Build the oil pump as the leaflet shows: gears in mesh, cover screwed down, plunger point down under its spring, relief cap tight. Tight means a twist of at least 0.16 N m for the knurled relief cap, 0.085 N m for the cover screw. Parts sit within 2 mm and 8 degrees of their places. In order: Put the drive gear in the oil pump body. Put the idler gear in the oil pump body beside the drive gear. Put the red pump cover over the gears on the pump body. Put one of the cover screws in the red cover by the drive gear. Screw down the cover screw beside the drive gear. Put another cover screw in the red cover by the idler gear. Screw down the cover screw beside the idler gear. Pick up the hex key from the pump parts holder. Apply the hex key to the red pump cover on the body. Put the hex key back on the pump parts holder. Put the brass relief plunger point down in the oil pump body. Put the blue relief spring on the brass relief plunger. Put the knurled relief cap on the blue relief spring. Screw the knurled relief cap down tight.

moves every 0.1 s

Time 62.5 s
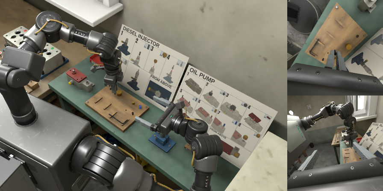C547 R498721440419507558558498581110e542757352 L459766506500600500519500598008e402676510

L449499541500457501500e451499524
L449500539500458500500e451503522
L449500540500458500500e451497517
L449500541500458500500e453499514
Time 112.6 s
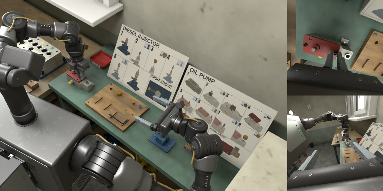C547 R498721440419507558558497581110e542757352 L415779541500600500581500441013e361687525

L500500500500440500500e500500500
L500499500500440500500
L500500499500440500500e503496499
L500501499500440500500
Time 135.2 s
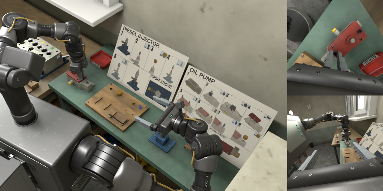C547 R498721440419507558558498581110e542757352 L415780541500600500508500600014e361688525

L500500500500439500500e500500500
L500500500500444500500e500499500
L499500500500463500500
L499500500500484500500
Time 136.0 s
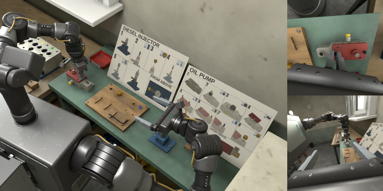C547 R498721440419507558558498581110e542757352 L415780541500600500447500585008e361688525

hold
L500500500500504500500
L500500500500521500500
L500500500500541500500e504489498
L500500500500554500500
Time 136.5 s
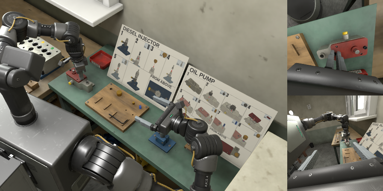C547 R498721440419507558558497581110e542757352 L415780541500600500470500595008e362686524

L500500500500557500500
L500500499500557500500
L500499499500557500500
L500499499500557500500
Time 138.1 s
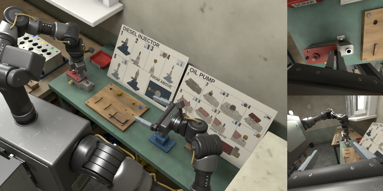C547 R498721440419507558558498581110e542757352 L415780541500600500535500407008e364680523

L499499499500557501500
L499499499500557501500e500500500
L499499499500557500500
L499499500500556500500e497504501
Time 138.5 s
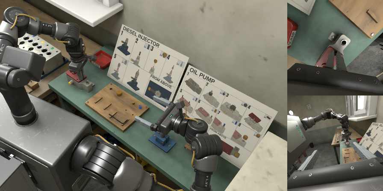C547 R498721440419507558558498581110e542757352 L415780541500600500460500408008e364680523

L499499500500557500500
L499499500500557500500
L499499500500554500500
L500499499500536501500
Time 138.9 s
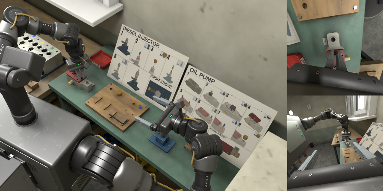C547 R498721440419507558558497581110e542757352 L415780541500600500408500460009e364679523

hold
L500499499500503500500
hold
hold
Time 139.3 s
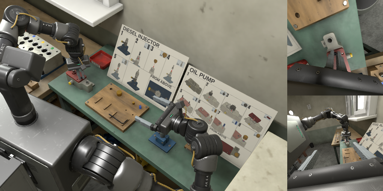C547 R498721440419507558558498581110e542757352 L415780541500600500403500474009e365678523

L499499499500500500510
L499499499500500500505
hold
hold
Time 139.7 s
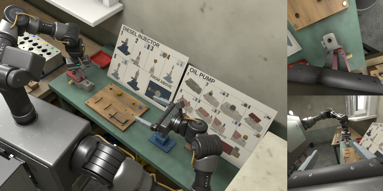C547 R498721440419507558558497581110e542757352 L415780541500600500403500474014e365678523

hold
hold
hold
hold
L501488500500498499500
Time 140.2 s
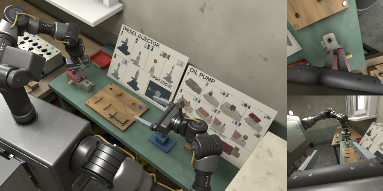C547 R498721440419507558558498581110e542757352 L415780541500600500404500474014e365678523

L503478497501496497497
L514476483502492493500
L525484465503488491500
L535492453504487490500
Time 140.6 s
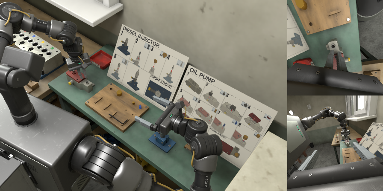C547 R498721440419507558558497581110e542757352 L421772533509600504408510462011e361674522

L539496449504487491500
L539499448504487492500
L539500447504487492500
L538500447505488491500
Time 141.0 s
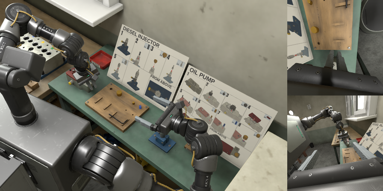C547 R498721440419507558558498581110e542757352 L436772512519597513418522448011e370675521

L539500447505488491500e553496486
L538499448505488492500e561494479
L538500448506488493500
L537502449507487492500
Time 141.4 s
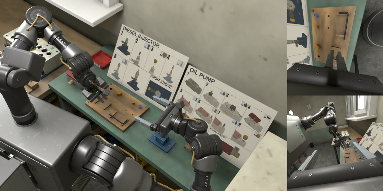C547 R498721440419507558558498581110e542757352 L451771492526594524430535438011e394674513

L535507452507487492500
L527518461505490494500
L519528472503494497500
L509531486
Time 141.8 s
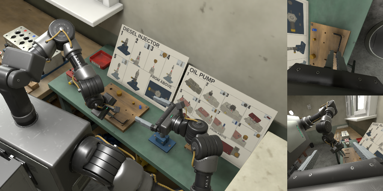C547 R498721440419507558558497581110e542757352 L461779478529590533440544433011e417679499

L503525496
L500515500
hold
hold
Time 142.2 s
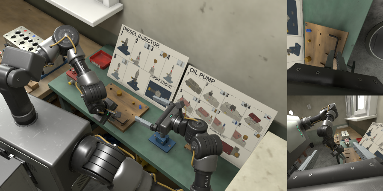C547 R498721440419507558558497581110e542757352 L462785477529590533440544433011e421685497

hold
hold
L501504503
L502509505
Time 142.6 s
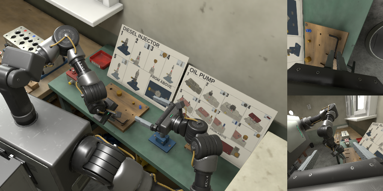C547 R498721440419507558558497581110e542757352 L462785478529590533440544433011e420685497

L502511505
L502509504
L502505503
hold
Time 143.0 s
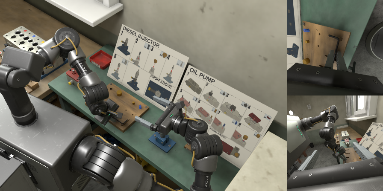C547 R498721440419507558558497581110e542757352 L463788479529590533440544433011e420688498

L500501500500500500489
hold
hold
hold
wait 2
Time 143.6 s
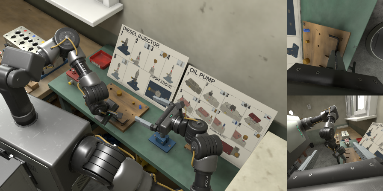C547 R498721440419507558558497581110e542757352 L463788479529590533440544433004e420689498

L500490500499498501500
L499478499497495502500e497479499
L498463499493489505500e493466499
L495456499489483508500e488462501
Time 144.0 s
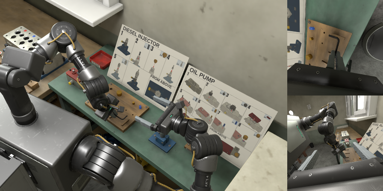C547 R498721440419507558558497581110e542757352 L462779479522593530446537425004e419682498

L489458504485478509500e479467508
L483465510483476509500e473472513
L479477514482476507500e470477515
L479486516482476506500
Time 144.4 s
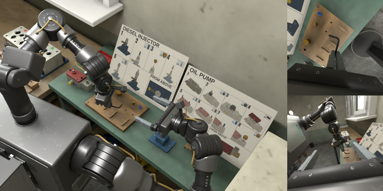C547 R498721440419507558558497581110e542757352 L456767483504599513470513406004e410670502

L477494517482476504500
L476497518481476503500
L474499521481476501500
L473499522481476500500
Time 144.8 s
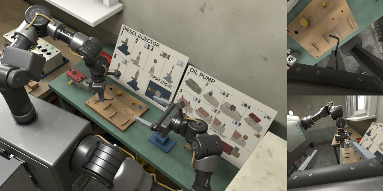C547 R498721440419507558558498581110e542757352 L446765490501599488502488401004e394673513

L474499522482476499500
L475498522482476497500e442525523
L476498522482476495500
L476499523482476494500
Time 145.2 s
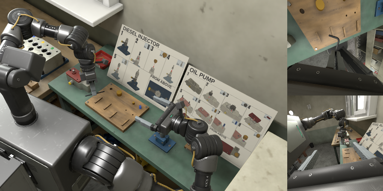C547 R498721440419507558558498581110e542757352 L438765498511594469529467410004e371682523

L476498524483477492500
L477498524484476491500
L477497525485476490500
L478497525485476489500
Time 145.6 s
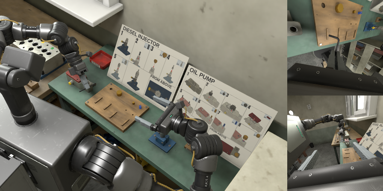C547 R498721440419507558558497581110e542757352 L428764508536582455551442436004e346692525

L479497526486477487500
L479497527487476486500
L479497528489476485500
L479497527490476484500
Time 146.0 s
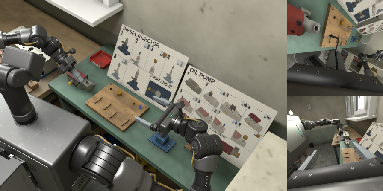C547 R498721440419507558558498581110e542757352 L420763519564565459554424465004e322702520

L482498525491477483500
L484500522493478484500
L486505519495483488500
L488509515498490492500
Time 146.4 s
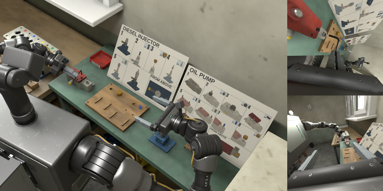C547 R498721440419507558558497581110e542757352 L414764527584548473545412486004e305711511

L493515510499495496500
L496518505
L499513501
L499506500
